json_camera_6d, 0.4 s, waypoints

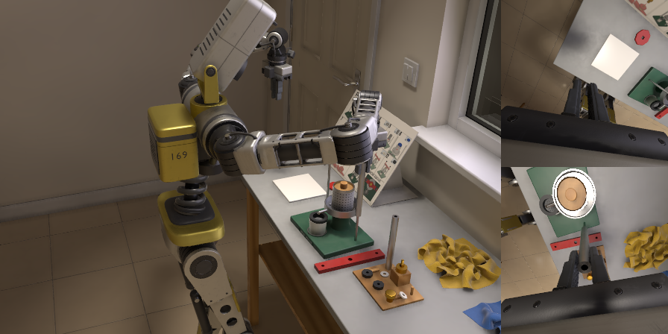R 325 5 1643, 1 88 48, 95 -16 28, 18. L 92 -255 2020, 0 88 48, 61 38 -70, 12. Base. Camera 1074, -1 -88 -48
{"right": {"position": [0.325, 0.005, 1.643], "rotation": [-0.327, -0.454, 0.829, 0.945, -0.163, 0.283], "gripper": 0.018}, "left": {"position": [0.092, -0.255, 2.020], "rotation": [0.792, -0.296, 0.534, 0.611, 0.379, -0.695], "gripper": 0.012}, "base": [0.000, 0.000, 0.000]}

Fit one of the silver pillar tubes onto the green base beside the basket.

{"right": {"position": [0.325, 0.074, 1.682], "rotation": [-0.327, -0.455, 0.828, 0.945, -0.163, 0.283], "gripper": 0.000}, "left": {"position": [0.092, -0.255, 2.019], "rotation": [0.792, -0.297, 0.534, 0.610, 0.379, -0.695], "gripper": 0.012}, "base": [0.000, 0.000, 0.000]}
